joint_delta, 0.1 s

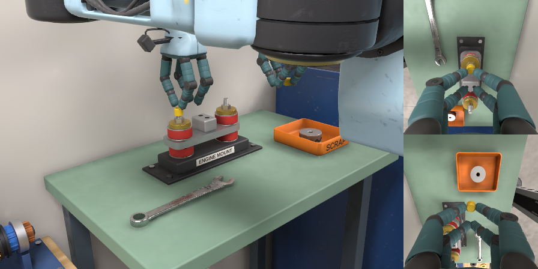R joints 111 47 -107 114 -78 83 65, 424 -154 153, 0 0 -100, -100 0 0, 13, tips 18 -14 131, 19 15 131, -19 6 130, -19 -6 130. L joints 94 20 -91 85 -87 90 65, 493 39 138, 0 0 -100, 100 0 0, 7, tips 19 11 131, 19 -12 131, -19 -13 131, -19 13 131. Torso joints 701. Base. Camera -119 495 346, 73 -59 -35, -64 -77 -4

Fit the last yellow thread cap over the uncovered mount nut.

R500500500500500500500487t500505498i500492497m500493497r500507497 L497500498499497497499493t500495500i500505500m500504500r500496500 B500500500
